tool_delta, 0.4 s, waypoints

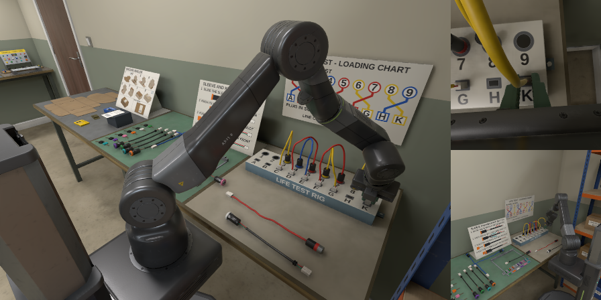R 453 533 581, 29 88 37, 77 2 -64, 16. Base. Camera 605, -1 51 86, 100 2 0

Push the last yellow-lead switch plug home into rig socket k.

R495500510500500500484 B500500500
